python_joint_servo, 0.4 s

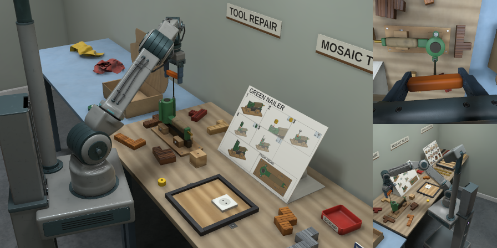R joints -20 45 52 69 -35 82 -132, 466 444 261, -1 -1 -100, -36 93 -1, 83. Torso joints 560. Base. Camera -5 -1241 980, 26 84 -48, 95 -30 0
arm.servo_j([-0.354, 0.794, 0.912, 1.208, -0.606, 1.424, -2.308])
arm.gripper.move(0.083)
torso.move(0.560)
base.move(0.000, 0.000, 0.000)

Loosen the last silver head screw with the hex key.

arm.servo_j([-0.412, 0.742, 0.778, 1.200, -0.503, 1.398, -1.740])
arm.gripper.move(0.073)
